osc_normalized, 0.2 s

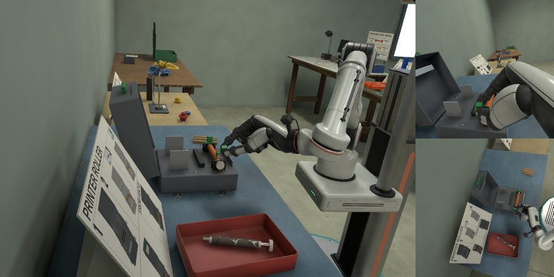R 582 296 147, 78 -20 -60, 0 -95 31, 0, tips 22 50 176, 24 78 178, 9 64 89, -15 61 80, -31 59 72. Camera 756 1184 527, -12 -92 -37, -99 10 7

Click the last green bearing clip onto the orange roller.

[0.044, -0.078, -0.046, -0.067, 0.008, 0.067, 1.00, 0.000, 0.000, 0.000, 0.000, 0.000, 0.000, 0.000, 0.000, 0.000, 0.000, 0.000, 0.000, 0.000, 0.000, 0.000]
